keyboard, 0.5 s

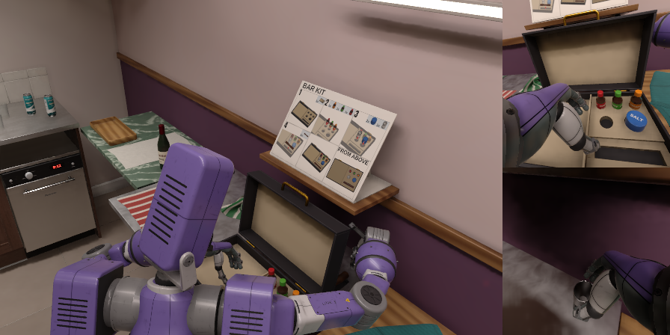R 389 1003 1198, -33 90 30, 68 0 73, 60, tips 15 10 124, 21 84 126, 4 85 125, -13 84 122. L -61 932 1010, 36 91 -20, -51 1 -86, 60, tips 15 -9 125, 22 -84 126, 3 -84 125, -13 -85 122. Base. Camera 1077, 0 48 88, 100 0 0

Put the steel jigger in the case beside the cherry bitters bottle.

R> f1 w1 x10 thumb 0 6 0 index 0 -4 0 middle 0 -5 0 ring 0 -5 0
